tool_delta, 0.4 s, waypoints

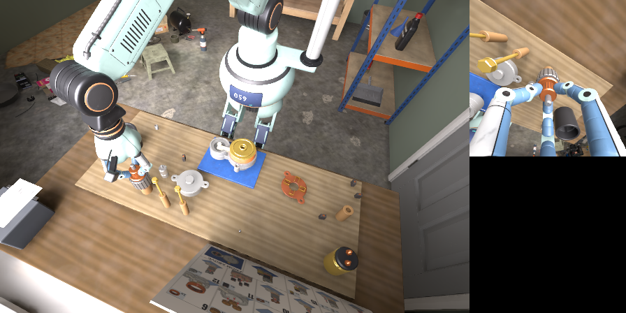R -236 506 306, 0 100 -1, -94 1 35, 21, tips 0 -18 146, 16 10 146, -16 9 146. Base. Camera 1438, 3 82 57, 100 -4 0

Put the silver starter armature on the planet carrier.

R486483448500500500485t500522487i470483479m529483479
